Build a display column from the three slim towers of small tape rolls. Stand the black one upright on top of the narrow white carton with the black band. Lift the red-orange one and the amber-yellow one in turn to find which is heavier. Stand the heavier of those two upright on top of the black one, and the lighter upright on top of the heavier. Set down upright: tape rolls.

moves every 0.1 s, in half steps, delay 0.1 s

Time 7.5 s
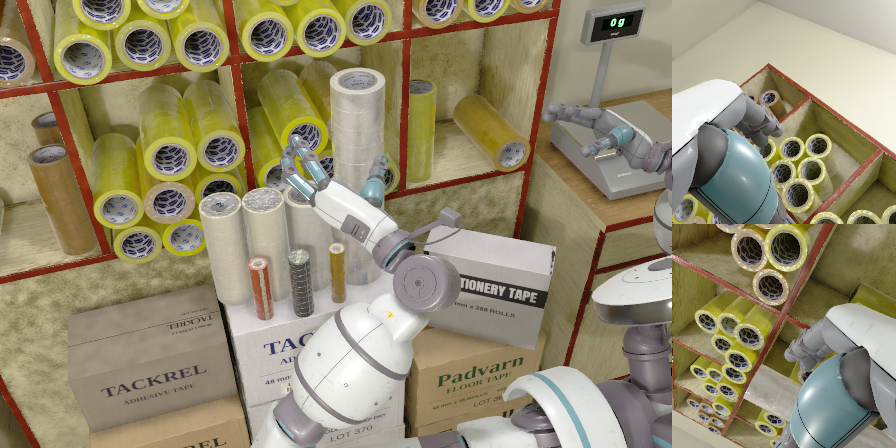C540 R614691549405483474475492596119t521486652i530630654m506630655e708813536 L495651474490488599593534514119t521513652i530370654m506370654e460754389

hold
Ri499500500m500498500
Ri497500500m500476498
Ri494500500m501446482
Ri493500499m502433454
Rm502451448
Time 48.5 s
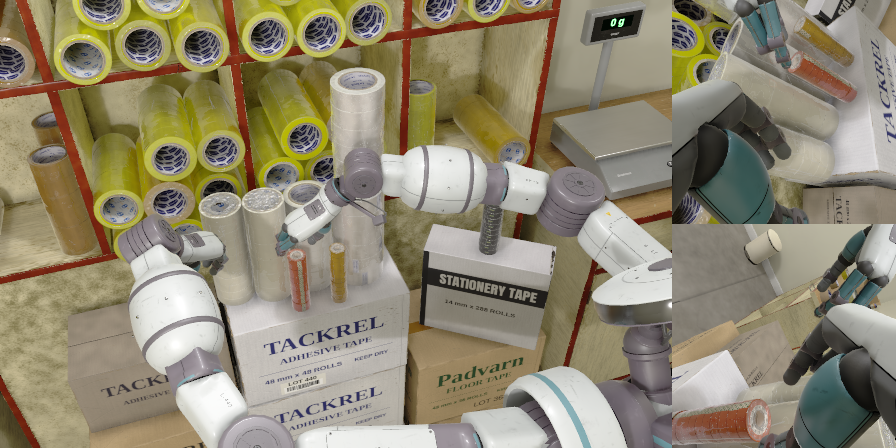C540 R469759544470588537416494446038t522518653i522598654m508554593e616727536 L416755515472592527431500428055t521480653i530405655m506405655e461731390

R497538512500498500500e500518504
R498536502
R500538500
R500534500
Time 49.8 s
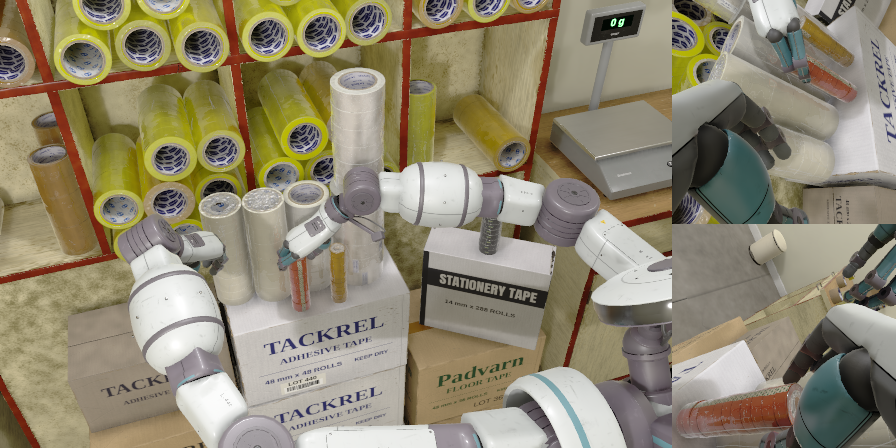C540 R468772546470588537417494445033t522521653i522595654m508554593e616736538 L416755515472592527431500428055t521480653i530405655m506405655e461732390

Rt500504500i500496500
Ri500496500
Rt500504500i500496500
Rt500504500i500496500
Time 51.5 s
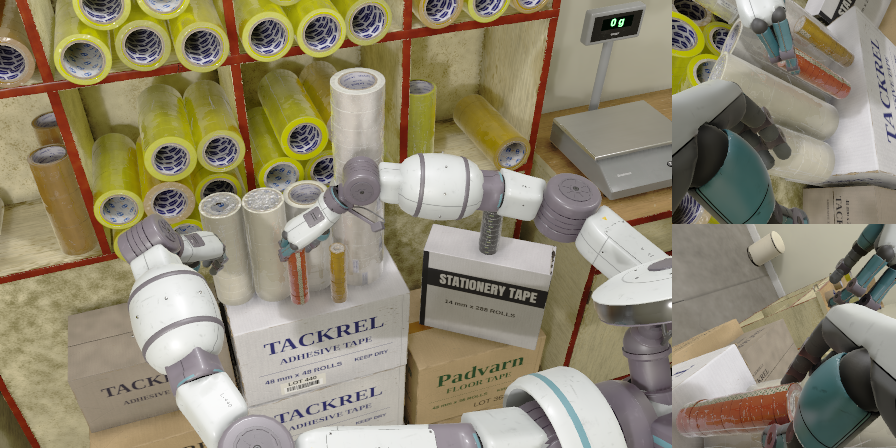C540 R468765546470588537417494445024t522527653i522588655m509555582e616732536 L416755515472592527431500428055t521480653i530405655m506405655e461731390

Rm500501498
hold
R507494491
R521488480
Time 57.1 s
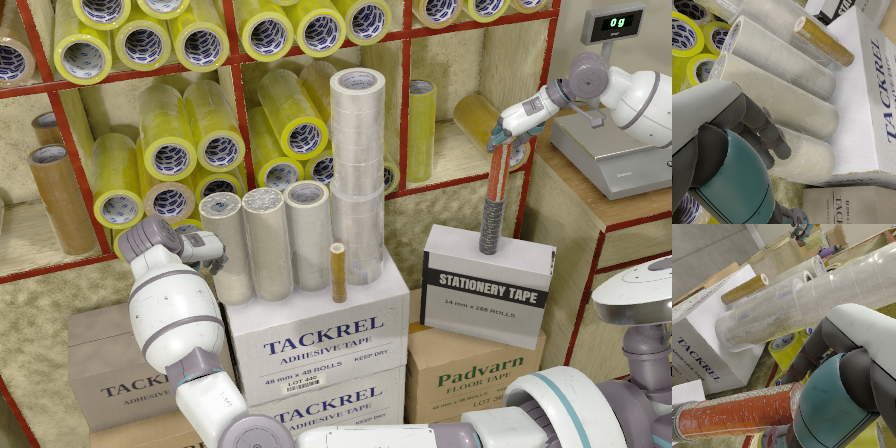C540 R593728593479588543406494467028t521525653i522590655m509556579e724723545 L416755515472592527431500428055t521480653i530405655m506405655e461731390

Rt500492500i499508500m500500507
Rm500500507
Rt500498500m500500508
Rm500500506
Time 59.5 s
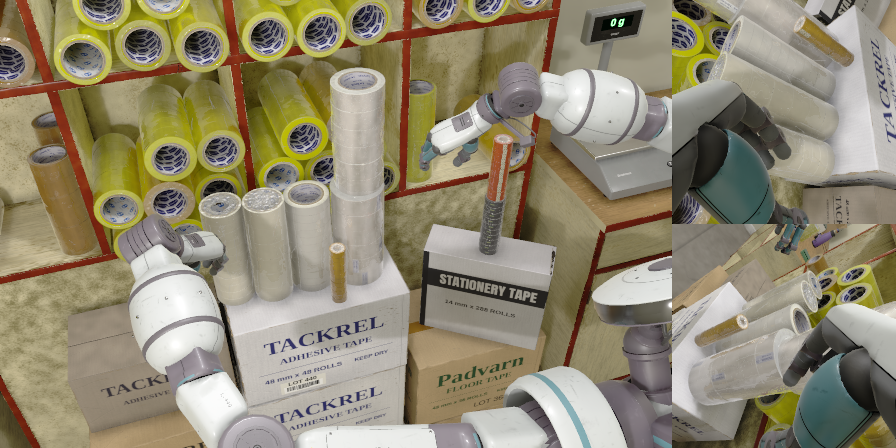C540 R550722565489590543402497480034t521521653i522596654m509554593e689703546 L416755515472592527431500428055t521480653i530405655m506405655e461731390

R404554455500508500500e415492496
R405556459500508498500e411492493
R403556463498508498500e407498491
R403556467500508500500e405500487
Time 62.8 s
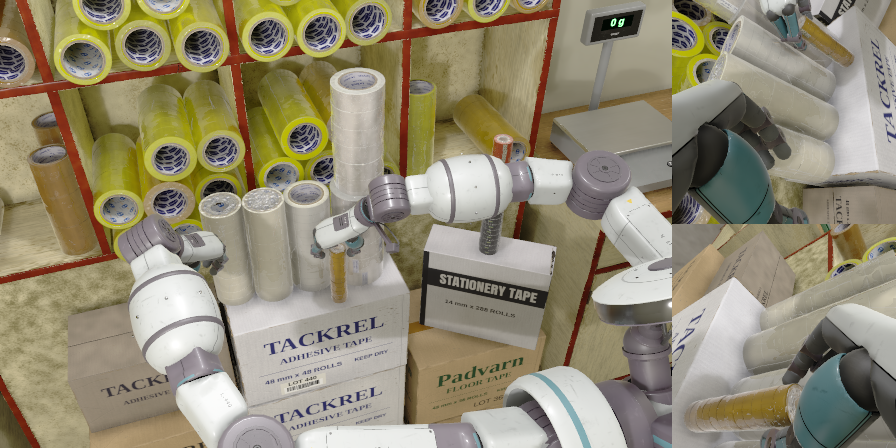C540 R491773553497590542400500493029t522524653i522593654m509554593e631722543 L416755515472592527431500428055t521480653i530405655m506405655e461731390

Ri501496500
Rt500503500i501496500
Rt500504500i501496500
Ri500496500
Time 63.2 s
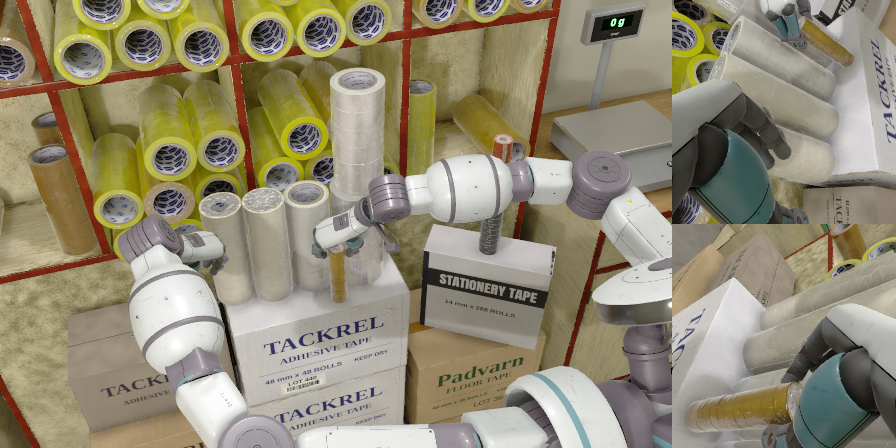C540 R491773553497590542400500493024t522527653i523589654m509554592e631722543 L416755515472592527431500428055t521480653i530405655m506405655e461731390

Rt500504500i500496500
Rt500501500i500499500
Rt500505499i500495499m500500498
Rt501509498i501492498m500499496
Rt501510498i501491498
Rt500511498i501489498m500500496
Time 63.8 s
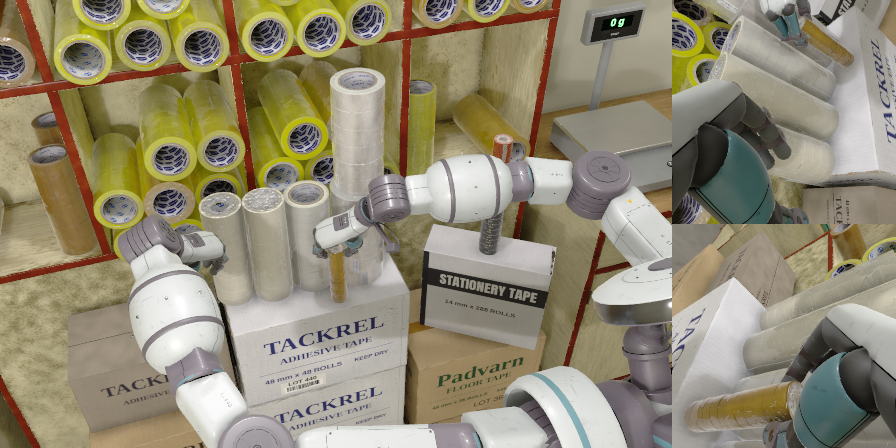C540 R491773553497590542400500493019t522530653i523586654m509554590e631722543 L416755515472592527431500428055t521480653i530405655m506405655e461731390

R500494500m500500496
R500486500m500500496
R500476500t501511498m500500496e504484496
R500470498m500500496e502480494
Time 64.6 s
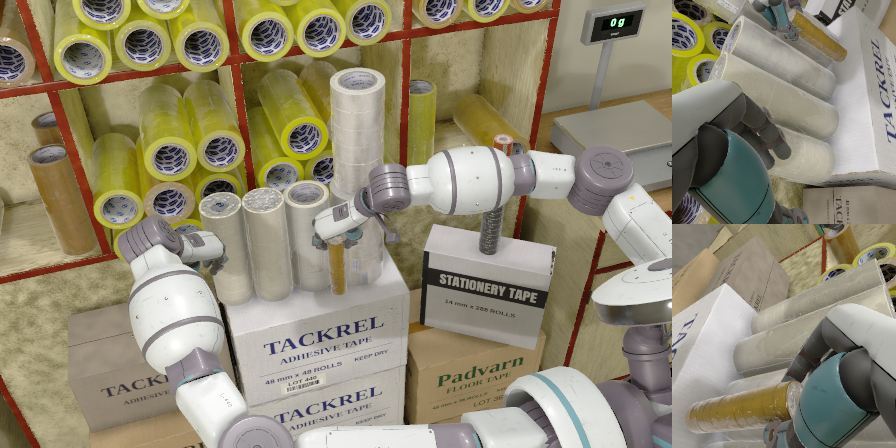C540 R491766553497590542400500493019t521531653i522585655m509554580e631719542 L416755515472592527431500428055t521480653i530405655m506405655e461731390

hold
hold
R512484493
R525466486500498500500
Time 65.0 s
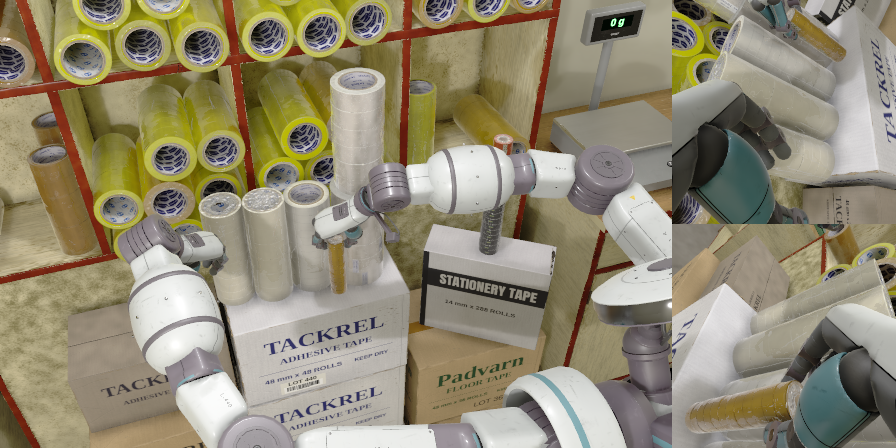C540 R491766553497591542400500493019t521531653i522585655m509555579e631718541 L416755515472592527431500428055t521480653i530405655m506405655e461731390

R545444481
R557430482e553458506
R567416487500498500500e563452505
R574412496498496500500e571456507
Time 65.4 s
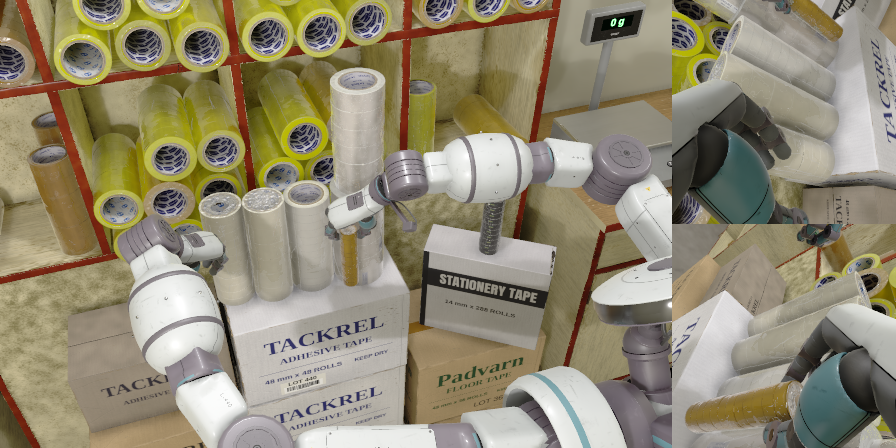C540 R500754549496590543400499492019t521531653i522585655m509555579e639712543 L416755515472592527431500428055t521480653i530405655m506405655e461731390

R579412508498496500500
R580414518498496498500
R578414526500494498500
R578414530500494498500e566478503
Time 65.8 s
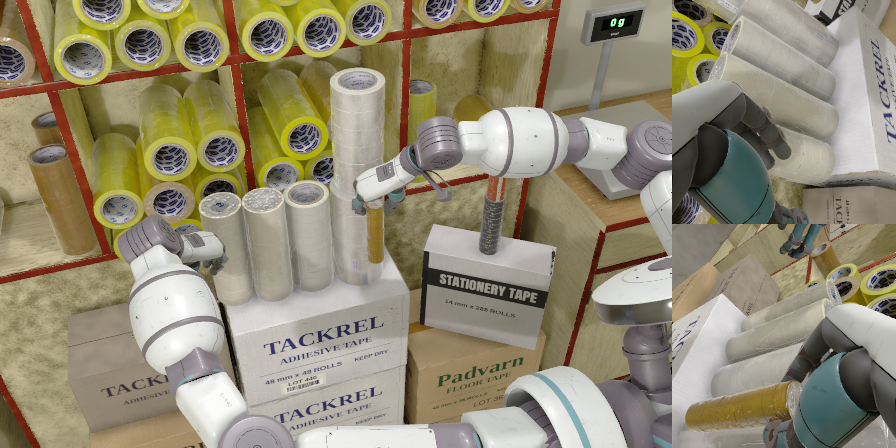C540 R516736551494590543401499489019t521531653i522585655m509555579e654705544 L416755515472592527431500428055t521480653i530405655m506405655e461731390

R577416534498494498500e566480501
R577416536498494498500e562482499
R575418540498494498500e556488500
R575418542500494500500e552486498
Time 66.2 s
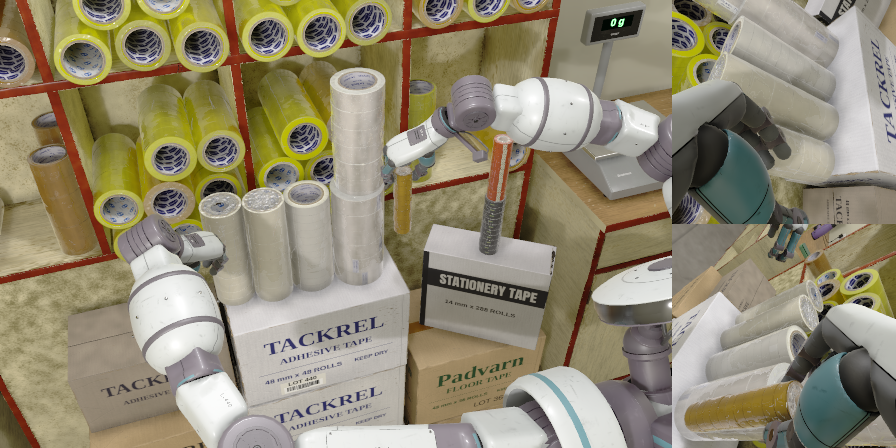C540 R532719558492590542401499484019t522531653i522585655m509555579e668701545 L416755515472592527431500428055t521480653i530405655m506405655e461731390

R576418544500494500500e548486496
R576418544500494498500e544488495
R576420544498494498500e538486493
R576424546498494498500e536488493
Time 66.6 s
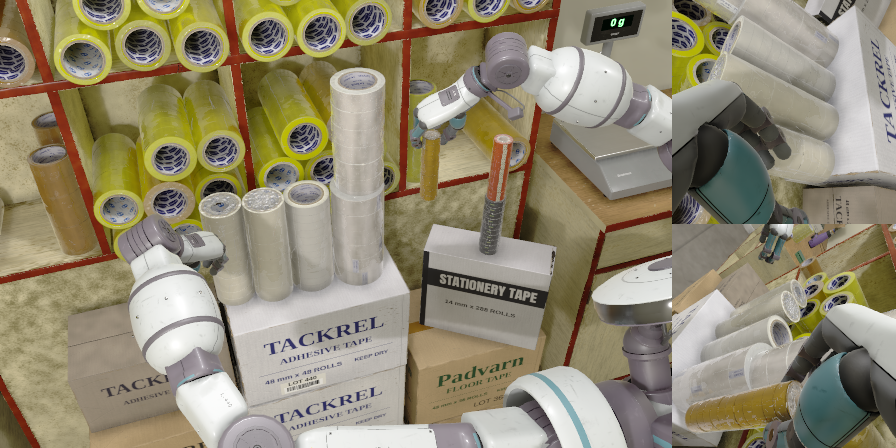C540 R547703567490590542402499479019t521531653i522585655m509555579e678699544 L416755515472592527431500428055t521480653i530405655m506405655e461731390

R578424548500494500500e534488493
R580428548500494500500e531486492
R584432550500494498500
R586438550500494498500
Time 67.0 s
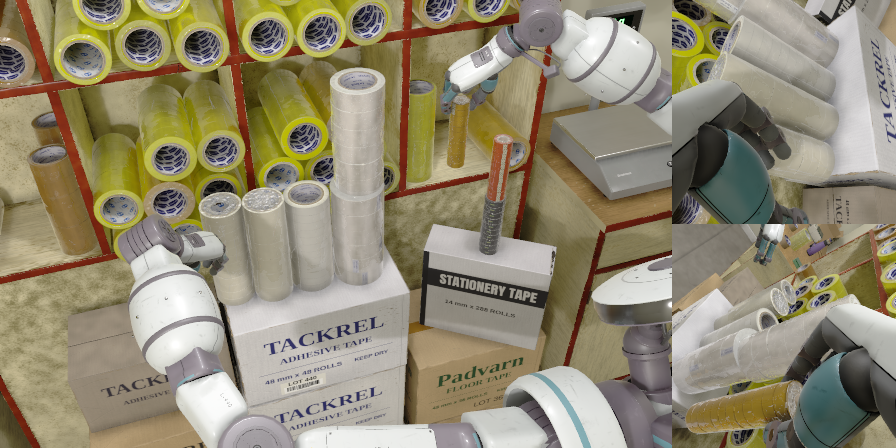C540 R564688577488590541403499474019t522531653i522585655m509555579e686697543 L416755515472592527431500428055t521480653i530405655m506405655e461731390

R588448554
R592462555500496500500e538496495
R588480554e540502497
R578494546e538508499
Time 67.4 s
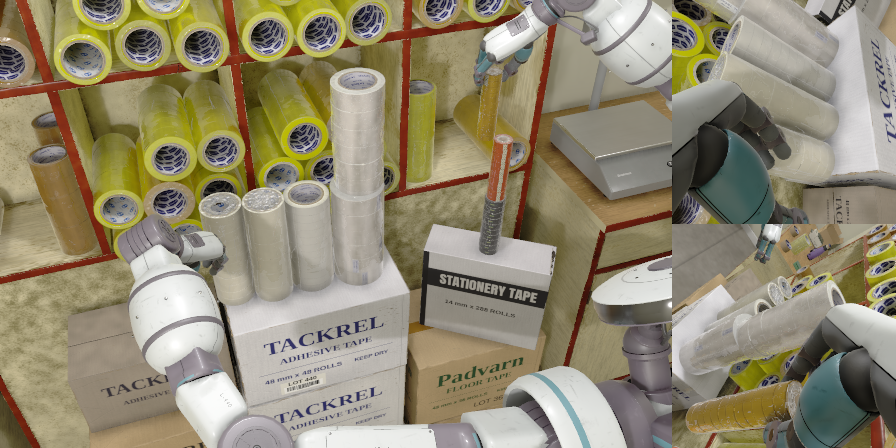C540 R582678588486590540404499470019t521531653i522585655m509555579e692696542 L416755515472592527431500428055t521480653i530405655m506405655e461731390

R555506534500500498500e528510500
R536508523
R515506511
hold
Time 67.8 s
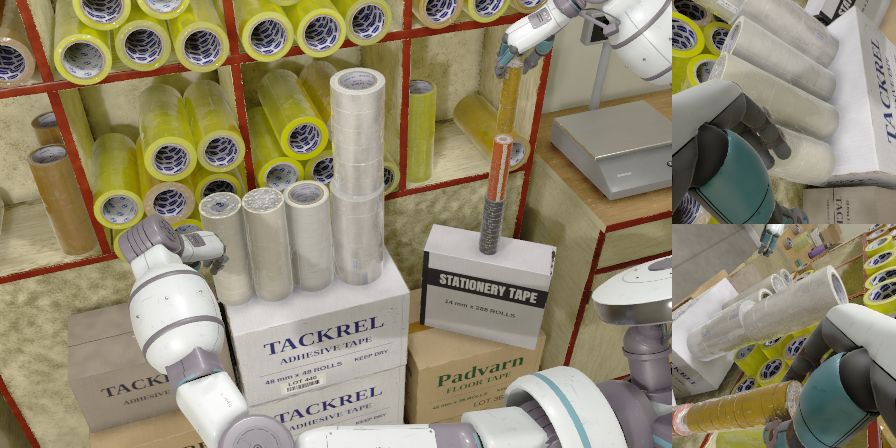C540 R593679594486590540405499470019t521531653i522585655m509555579e699698542 L416755515472592527431500428055t521480653i530405655m506405655e461731390

R500498498
hold
R500500500
R500508500
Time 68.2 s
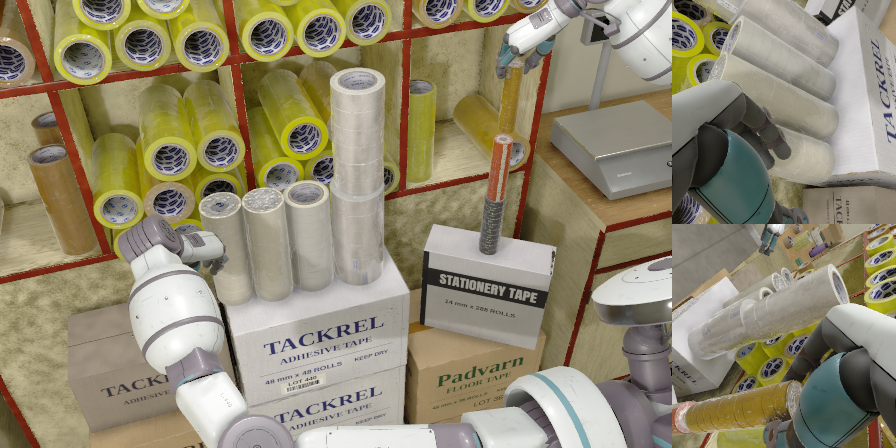C540 R593679594487591540405499470019t521531653i522585655m509555579e699698542 L416755515472592527431500428055t521480653i530405655m506405655e461731390

R500514500
R500518502
R498520500500500502500
R498520500
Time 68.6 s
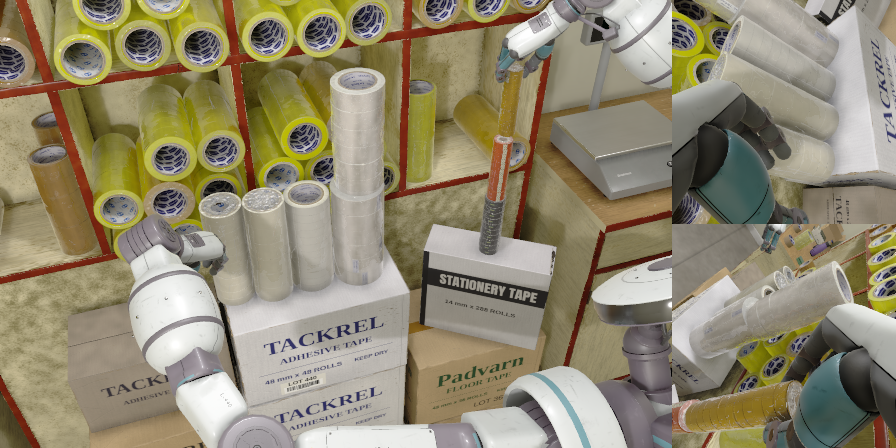C540 R593682594487591540404499471019t521531653i522585655m509555579e700700543 L416755515472592527431500428055t521480653i530405655m506405655e461731390

R500516500
R500512500
R500510498
R500508498
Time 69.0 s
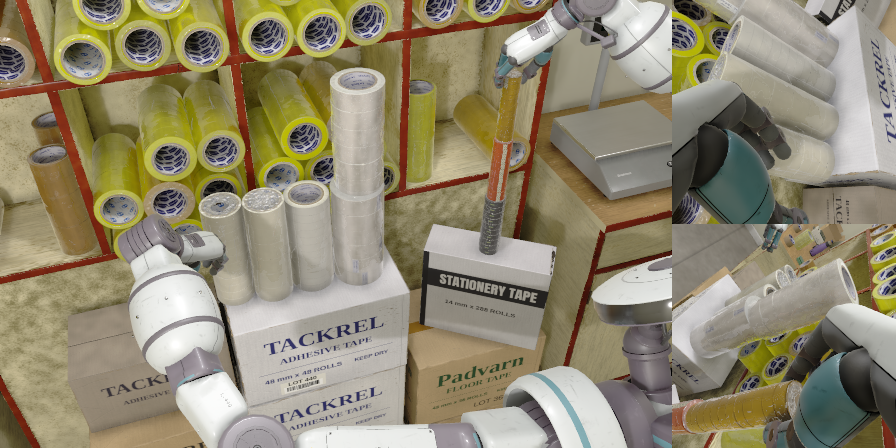C540 R593685595486590541404499470019t521531653i522585655m509555579e702702544 L416755515472592527431500428055t521480653i530405655m506405655e461731390

R500504500t500508498i501492498m500501500
R500502500t500503500i500497500
Rt500499500i500501500m500499500
Rm500499500
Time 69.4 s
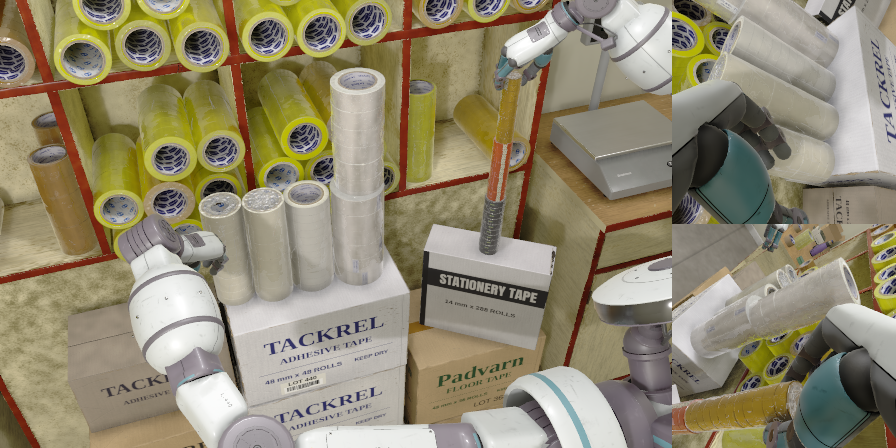C540 R593686594486590541404499471021t521530653i522586655m509556579e703703544 L416755515472592527431500428055t521480653i530405655m506405655e461731390

Rt500499500i500501500
Ri500501500
Rt501497500i500503500
Rt500493500i499507500m500500504
Rt500491500i499508500m500500507
Rt500494500m500501509
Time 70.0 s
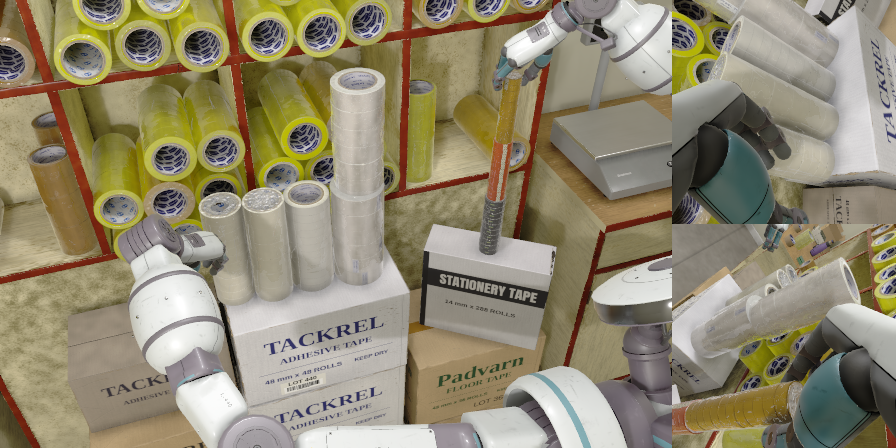C540 R593686594486590540404499471026t521526653i522590655m509554580e703703544 L416755515472592527431500428055t521480653i530405655m506405655e461731390

Rm500500508
Rm500500507
hold
hold
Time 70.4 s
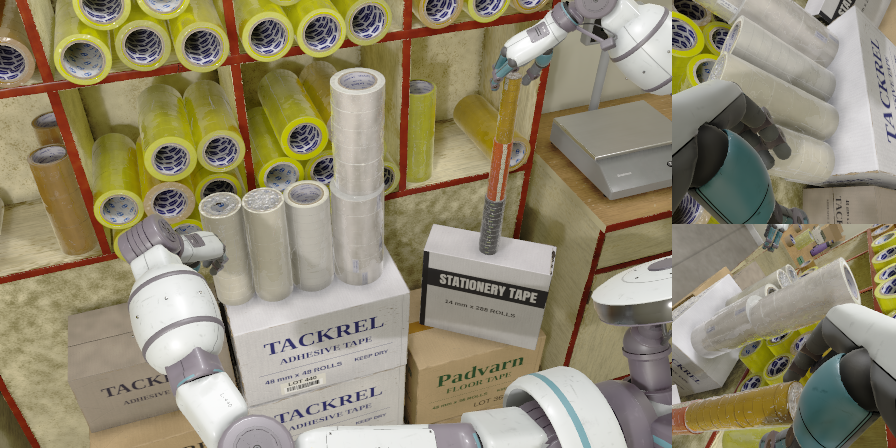C540 R593686594486590540404499470035t521520653i521596655m509554590e703703544 L416755515472592527431500428055t521480653i530405655m506405655e461731390

hold
hold
R502482498
R502466496
R505450484e489468487
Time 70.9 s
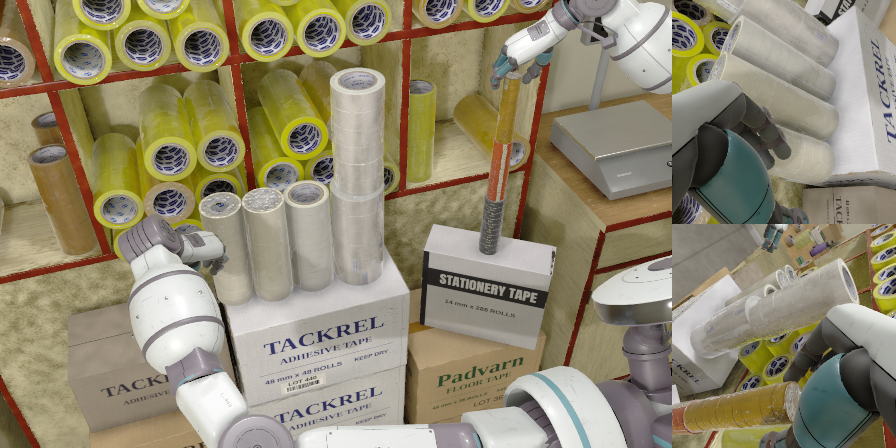C540 R593684594486590540404499470035t521520653i521596655m509554592e702703544 L416755515472592527431500428055t521480653i530405655m506405655e461731390

R508448469e497466484
R518458443500500500500e519476485
R526476420e543490485
R533496407e559500486
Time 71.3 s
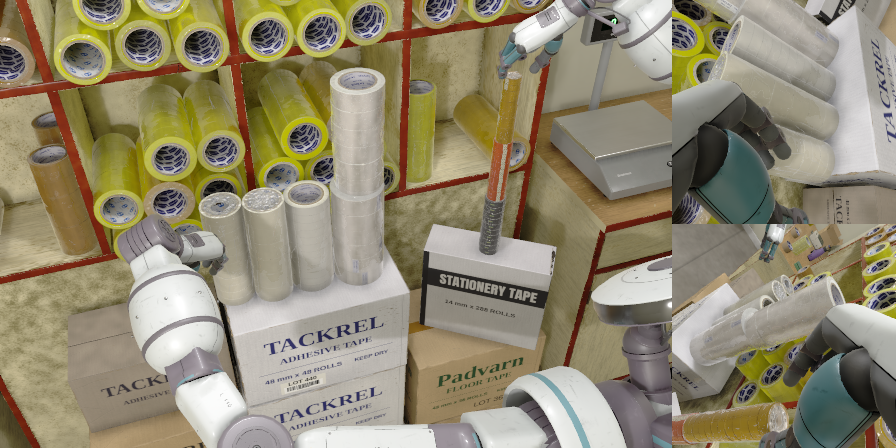C540 R595675586486590540404499470035t521520653i521596655m509554592e702697541 L416755515472592527431500428055t521480653i530405655m506405655e461731390

R531504405e559504486
R528512414e548512492
R521514428e528526504
R514512449e517526507
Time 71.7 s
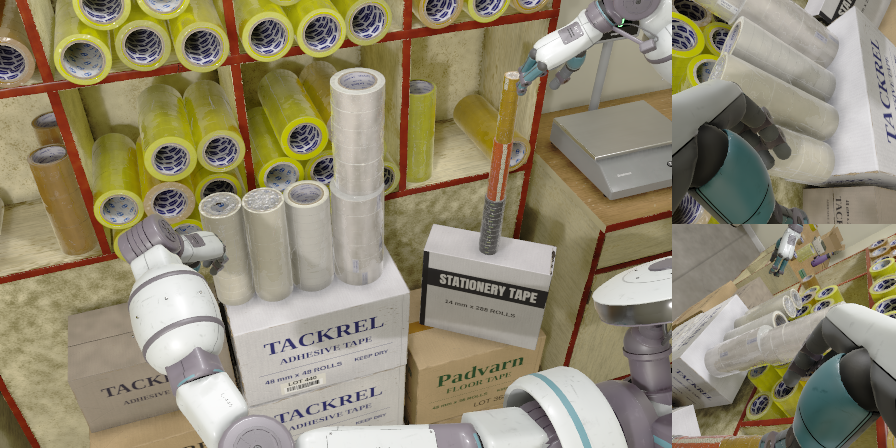C540 R601676567486590541404499471035t521520653i521596655m509554592e714698538 L416755515472592527431500428055t521480653i530405655m506405655e461731390

R510510467
R505504484
hold
R500500498
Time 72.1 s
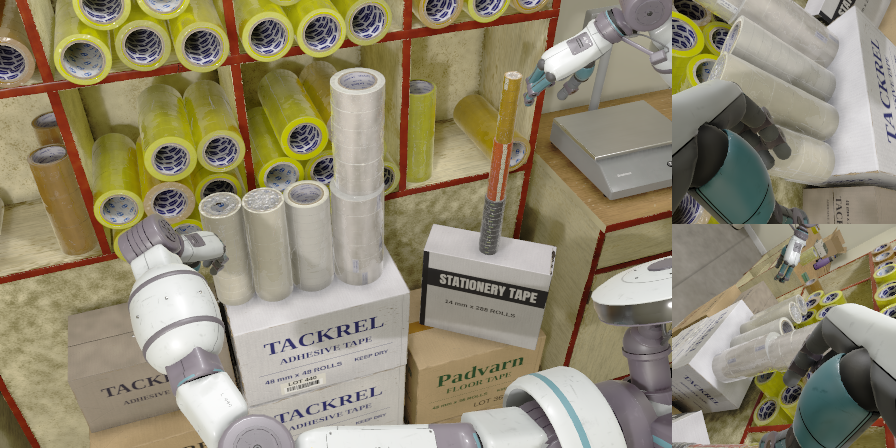C540 R603677561486590541404499471035t521520653i521596655m509554592e717701539 L416755515472592527431500428055t521480653i530405655m506405655e461731390

hold
R500502502
hold
hold
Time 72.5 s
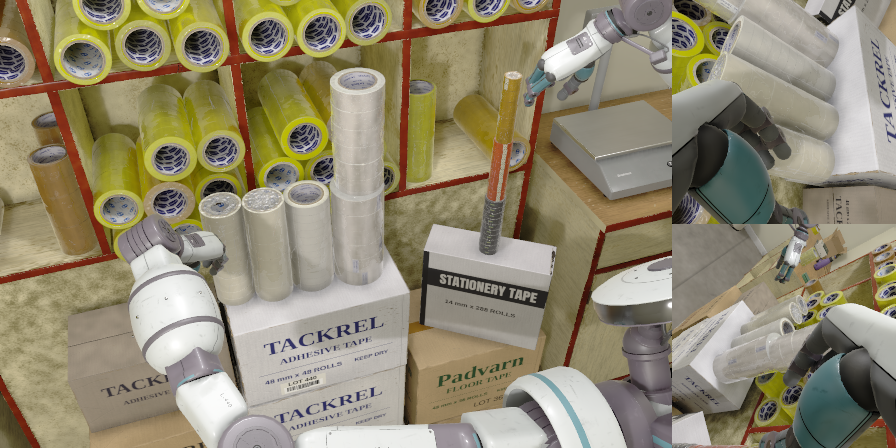C540 R603678561486590540404499470035t521520653i521596655m509554592e717701539 L416755515472592527431500428055t521480653i530405655m506405655e461731390

hold
hold
hold
hold
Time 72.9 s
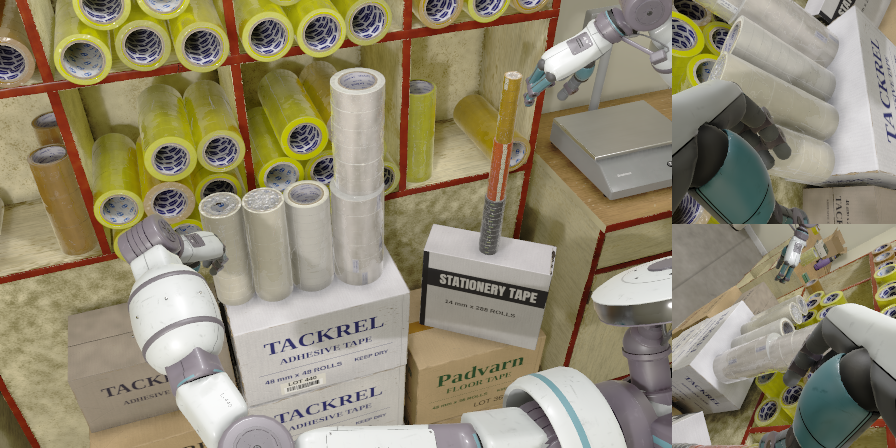C540 R603678561486590540404499470035t521520653i521596655m509554592e717701539 L416755515472592527431500428055t521480653i530405655m506405655e461731390

hold
hold
hold
hold
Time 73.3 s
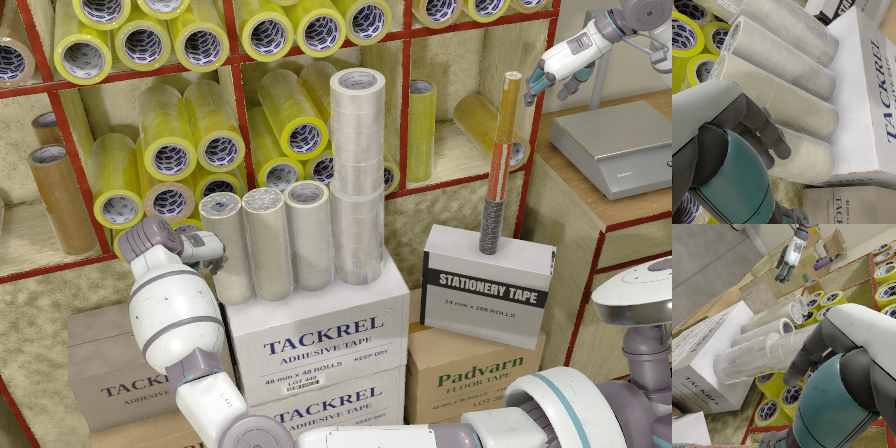C540 R603678561486590540404499470035t521520653i521596655m509554592e717701539 L416755515472592527431500428055t521480653i530405655m506405655e461731390

done
